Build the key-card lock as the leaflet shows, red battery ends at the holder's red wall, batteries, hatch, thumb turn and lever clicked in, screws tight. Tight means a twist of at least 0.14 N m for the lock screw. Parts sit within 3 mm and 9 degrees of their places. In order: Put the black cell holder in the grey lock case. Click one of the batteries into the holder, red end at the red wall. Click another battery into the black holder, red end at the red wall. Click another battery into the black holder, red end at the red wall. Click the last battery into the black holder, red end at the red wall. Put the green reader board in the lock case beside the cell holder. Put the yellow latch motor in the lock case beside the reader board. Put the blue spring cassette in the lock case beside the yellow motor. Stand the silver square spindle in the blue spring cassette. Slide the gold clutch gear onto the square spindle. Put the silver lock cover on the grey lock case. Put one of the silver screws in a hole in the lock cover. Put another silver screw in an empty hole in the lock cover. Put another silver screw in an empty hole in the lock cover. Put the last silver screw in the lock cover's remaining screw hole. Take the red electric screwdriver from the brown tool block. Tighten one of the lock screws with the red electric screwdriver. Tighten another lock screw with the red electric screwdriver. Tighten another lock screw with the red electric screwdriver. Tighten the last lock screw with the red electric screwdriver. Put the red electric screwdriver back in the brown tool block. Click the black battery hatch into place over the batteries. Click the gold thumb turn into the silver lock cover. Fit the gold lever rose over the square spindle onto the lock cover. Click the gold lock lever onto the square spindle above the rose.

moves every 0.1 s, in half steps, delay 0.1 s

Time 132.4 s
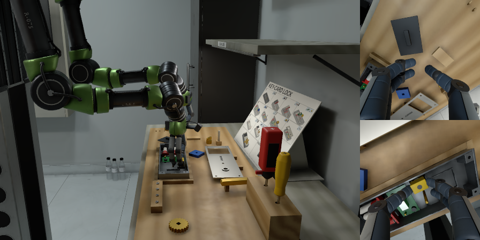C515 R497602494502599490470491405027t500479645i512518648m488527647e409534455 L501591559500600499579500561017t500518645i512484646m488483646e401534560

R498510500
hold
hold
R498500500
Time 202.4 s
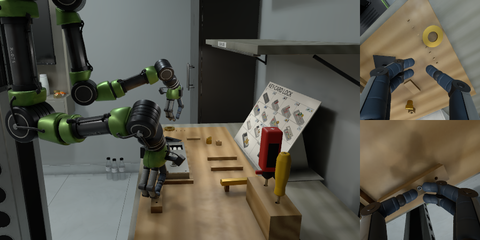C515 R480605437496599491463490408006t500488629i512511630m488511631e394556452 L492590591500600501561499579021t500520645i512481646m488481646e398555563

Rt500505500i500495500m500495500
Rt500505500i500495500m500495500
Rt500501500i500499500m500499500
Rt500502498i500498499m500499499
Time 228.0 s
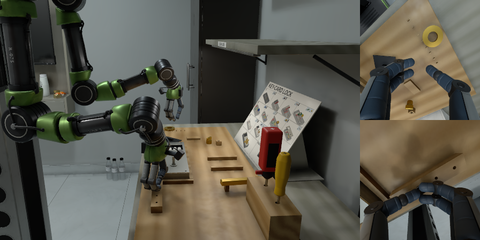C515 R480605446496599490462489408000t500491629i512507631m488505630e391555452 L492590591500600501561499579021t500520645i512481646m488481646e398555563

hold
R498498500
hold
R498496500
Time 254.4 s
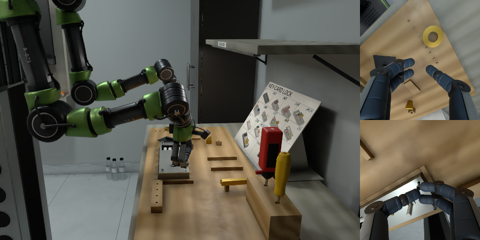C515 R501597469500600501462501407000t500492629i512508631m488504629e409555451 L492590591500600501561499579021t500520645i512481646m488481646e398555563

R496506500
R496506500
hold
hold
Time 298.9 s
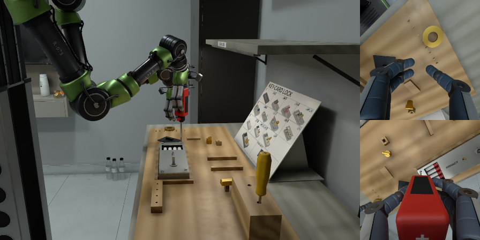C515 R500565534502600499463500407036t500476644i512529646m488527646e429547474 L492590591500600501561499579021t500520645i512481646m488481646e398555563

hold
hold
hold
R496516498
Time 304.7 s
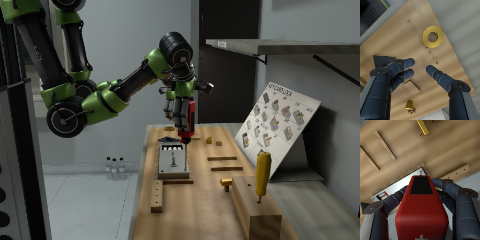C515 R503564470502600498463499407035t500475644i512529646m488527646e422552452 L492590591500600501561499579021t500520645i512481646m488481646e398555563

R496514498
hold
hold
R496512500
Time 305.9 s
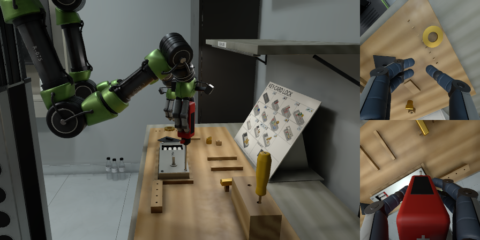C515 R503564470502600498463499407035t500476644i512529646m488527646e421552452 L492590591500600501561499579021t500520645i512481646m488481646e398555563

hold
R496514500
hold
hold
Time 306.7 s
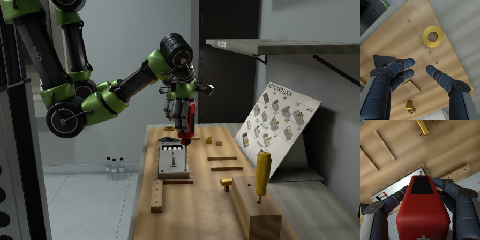C515 R503565470502600498463499407035t500476644i512529646m488527646e421552452 L492590591500600501561499579021t500520645i512481646m488481646e398555563

R496514500
hold
hold
R496514500t500534484
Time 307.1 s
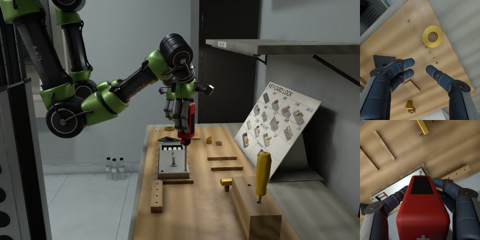C515 R503565470502600498463499407035t500476643i512529646m488528646e421552452 L492590591500600501561499579021t500520645i512481646m488481646e398555563

hold
R498514500
hold
hold
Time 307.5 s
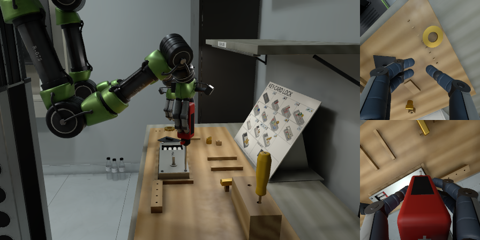C515 R503565470502600498464499407035t500476643i512530646m488528646e421552452 L492590591500600501561499579021t500520645i512481646m488481646e398555563

hold
hold
R496508500502500500500
R496504500502496500500
R496500500
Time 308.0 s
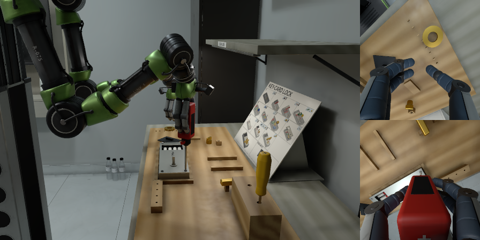C515 R503565470502600498463499407035t500476643i512530646m488528646e421552452 L492590591500600501561499579021t500520645i512481646m488481646e398555563

R496496500500496500500
R496494500500496500500
R498492500500494500500
R498488500
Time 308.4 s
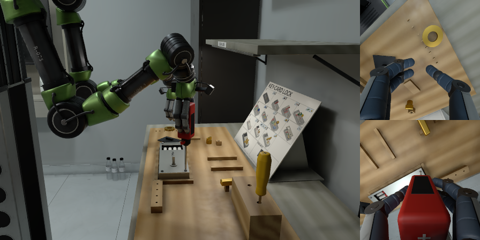C515 R503565470501600498466499406036t500476644i512530646m488527646e422552452 L492590591500600501561499579021t500520645i512481646m488481646e398555563

R498484500502496500500
R498482500
R498486500
R498490500
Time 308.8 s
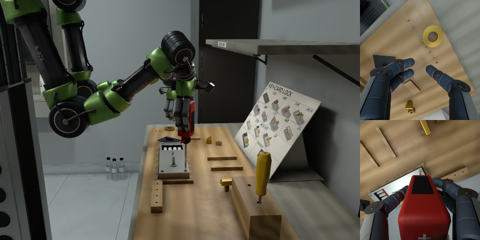C515 R503563470501600499469499405036t500476644i512530646m488527646e423552452 L492590591500600501561499579021t500520645i512481646m488481646e398555563

hold
hold
hold
R509490463500520498500
R523482424500540496500
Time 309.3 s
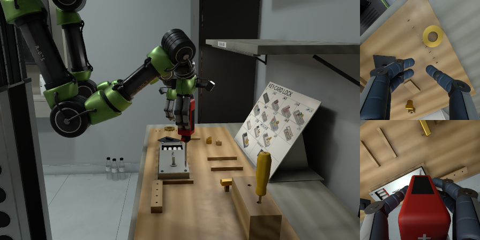C515 R503562469501600499469499405036t500476644i512530646m488527646e424552452 L492590591500600501561499579021t500520645i512481646m488481646e398555563

R539474382501562494500
R549470363501572492500
R562468354501580490500
R577468362503584490500
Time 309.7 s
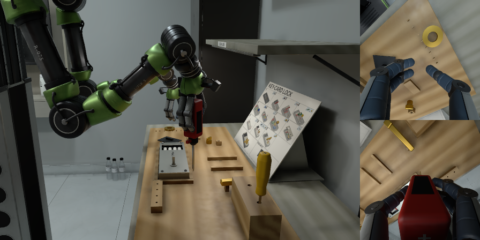C515 R509559453503600499442501419036t500476644i512530646m488527646e425551448 L492590591500600501561499579021t500520645i512481646m488481646e398555563

R599472383503584490500
R614476409505582491500
R614480439503570492500
R599486462503556492500
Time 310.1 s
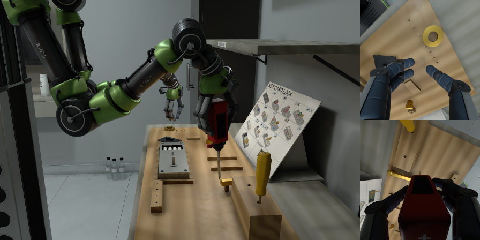C515 R525554432508600499410507456036t500476644i512530646m488527647e435547442 L492590591500600501561499579021t500520645i512481646m488481646e398555563

R565490482501536494500
R531492494
hold
hold
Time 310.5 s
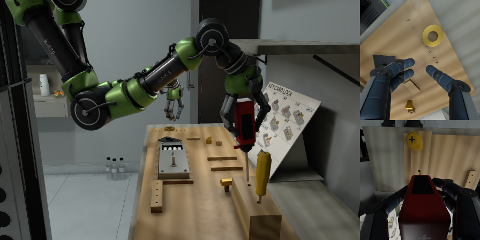C515 R539553426510599499402510481036t500476644i512530646m488527647e443543441 L492590591500600501561499579021t500520645i512481646m488481646e398555563

hold
hold
hold
R498498502
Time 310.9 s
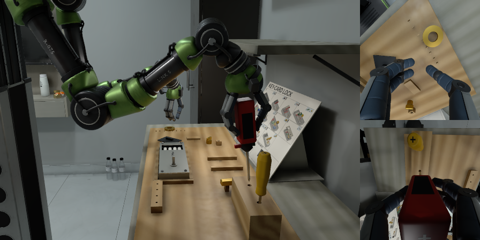C515 R539553427511599498402510481036t500476644i512530646m488527647e443543441 L492590591500600501561499579021t500520645i512481646m488481646e398555563

R498498504
hold
R498496502
hold
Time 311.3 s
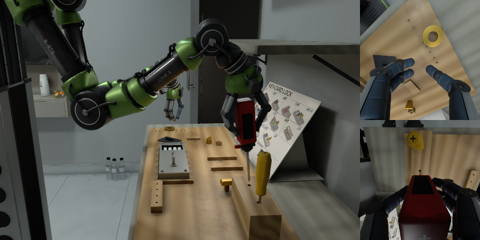C515 R539553427511599498402510481036t500476644i512530646m488527647e443543441 L492590591500600501561499579021t500520645i512481646m488481646e398555563

hold
R500500500
R502506500500500502500
R504512500
R506518501502500504500
R508524501501500506500
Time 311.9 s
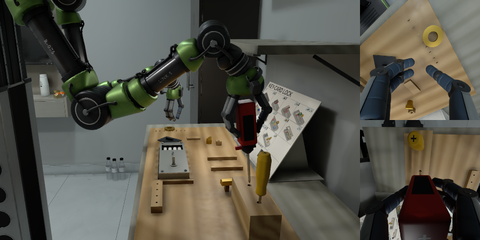C515 R540554427510599498402509481036t500476644i512530646m488527647e443543441 L492590591500600501561499579021t500520645i512481646m488481646e398555563

R510526501501500508500
R510528501499500510500
R512530501499500510500t500533484i500469488m500467486
R510532503499500508500
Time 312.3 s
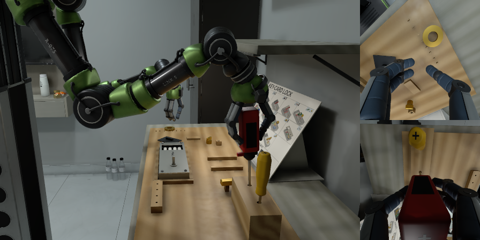C515 R542559427505600498402505481036t500476644i512530646m488527647e445542441 L492590591500600501561499579021t500520645i512481646m488481646e398555563

R508532503499500508500
R506538503499500506500
R504542500499500506500
R502538500
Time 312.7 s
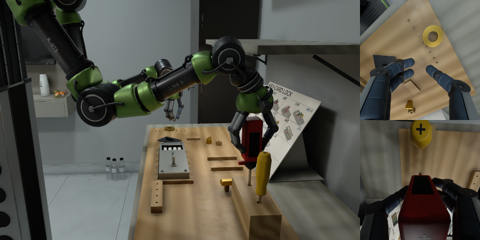C515 R543566427500600498402500481036t500476644i512530646m488527646e447541441 L492590591500600501561499579021t500520645i512481646m488481646e398555563

R500524500
R498510502
hold
R496498502
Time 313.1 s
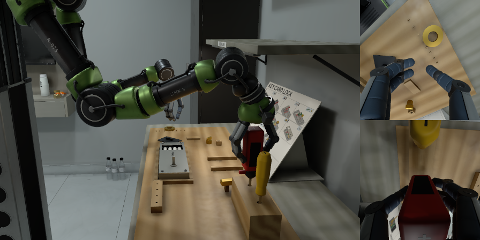C515 R544572427498600498402498481036t500476644i512530646m488527646e446541441 L492590591500600501561499579021t500520645i512481646m488481646e398555563

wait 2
R498500500t500518494i500483496m500482495
Rt500499500i500499500m500499500
Rt500499500i500501500m500501500
Rt500498500i500503500m500503500
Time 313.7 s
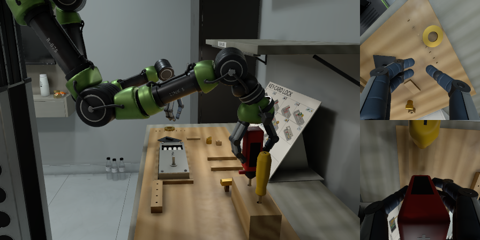C515 R544572427499600498402498481037t500475644i512530646m488527647e446541441 L492590591500600501561499579021t500520645i512481646m488481646e398555563

Rt500498500i500504500m500504500
Rt500491501i500508500m500508500
Rt500489501
Rt500491501i500503500
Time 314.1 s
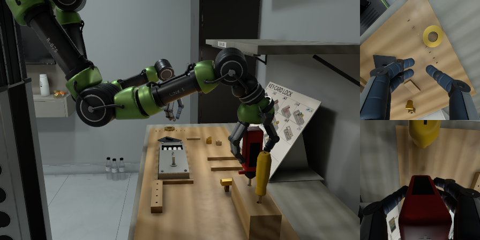C515 R544572427499600498402498481045t500471644i512534646m488532647e446541441 L492590591500600501561499579021t500520645i512481646m488481646e398555563

hold
hold
hold
hold
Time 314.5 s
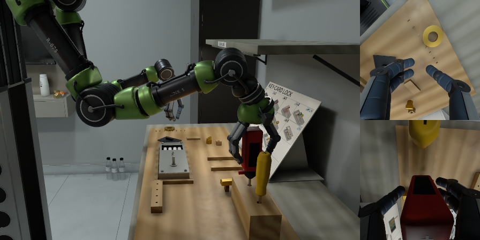C515 R544572427499600498402498481058t500462645i512538646m488537647e446541441 L492590591500600501561499579021t500520645i512481646m488481646e398555563

R498496504
R497492510
R493486521
R491478537
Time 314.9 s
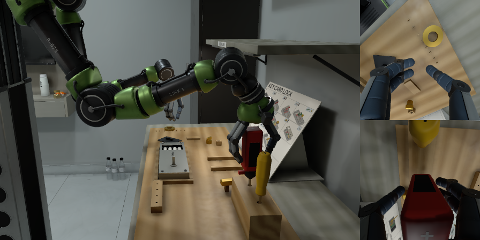C515 R544571428499600498402498481058t500462645i512538646m488537647e446541441 L492590591500600501561499579021t500520645i512481646m488481646e398555563

R488474551
R486476563
R487482555
R492490535
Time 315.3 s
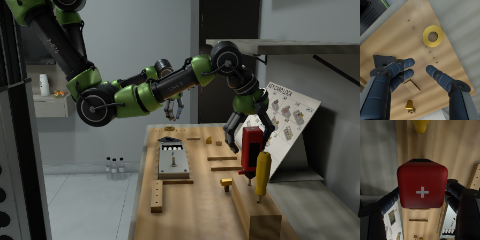C515 R542568437499600498402498481058t500462645i512538646m488537647e445542444 L492590591500600501561499579021t500520645i512481646m488481646e398555563

hold
hold
hold
hold
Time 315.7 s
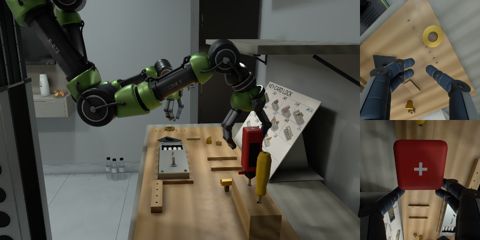C515 R542567440499600498402498481058t500462645i512538646m488537647e445542446 L492590591500600501561499579021t500520645i512481646m488481646e398555563

hold
hold
R498496500
hold
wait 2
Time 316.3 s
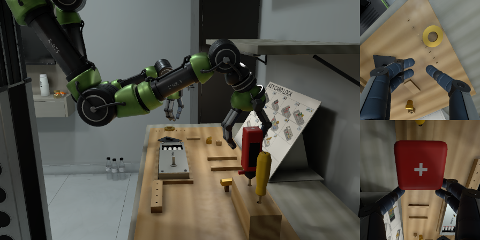C515 R542567439499600498402498481058t500462645i512538646m488537647e445542446 L492590591500600501561499579021t500520645i512481646m488481646e398555563

R464506516502490500500t500504500i500496500m500496500 L493504475498500502500
R428514531502478500500t500512500i500488500m500488500 L486508446
R389526547502466498500m500488500 L480514417496500503500
R377536553502462498500t500511500i500488500m500488500 L477516405496500503500
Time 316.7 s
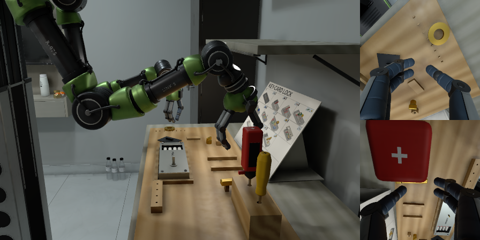C515 R535568443499600498403498474046t500468645i512532646m488531647e441545447 L491591586499600500561501579021t500520645i512481646m488481646e397555562

R389566547504466498500t500505499i500496499m500496499 L478518403496500503500
R417592536504472500500t500516495i500488497m500487496 L479522407496500503500
R453606520502482500500t500504499i500497499m500497499 L483528421496500503500
R479596509t500514496i500489498m500488497 L487530438
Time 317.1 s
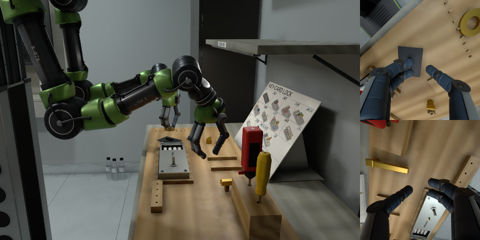C515 R517580450500600500410500456022t500481643i512521645m488520645e422552449 L487595569497600498561503579021t500520645i512481646m488481646e394556561

R494564503500496500500t500494503i500503502m500504502 L492522463496500502500
Ri500503502
R498506500t500491503
hold
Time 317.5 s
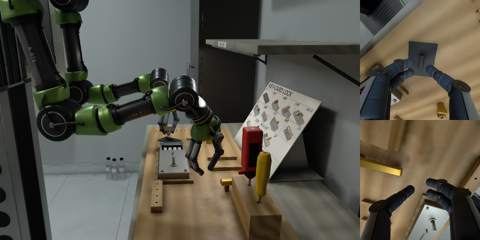C515 R516591451500600500412500453024t500479645i512521646m488520646e416554450 L486598563496600496561505579021t500520645i512481646m488481646e393556561

hold
L500512500
L500524502
L500532502
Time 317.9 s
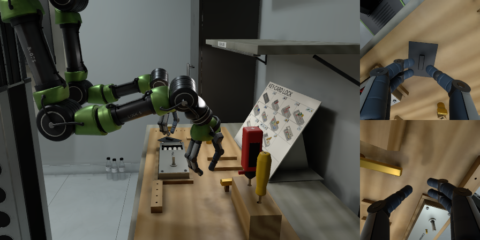C515 R516591451500600500412500453028t500477645i512522647m488522646e416554450 L486600563496600496561506579021t500520645i512481646m488481646e392556561

L500530502
L498522500
L498514500
hold
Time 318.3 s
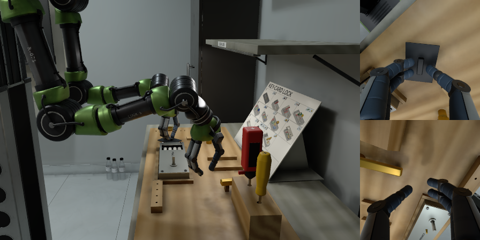C515 R516591451500600500412500453028t500477645i512522647m488522646e416554450 L487604563496600496561506579021t500520645i512481646m488481646e392556561

hold
Lt500496500i500503500m500503500
Lt500495500i500504500m500504500
Li500504500m500504500
Lt500495500i500504500m500504500
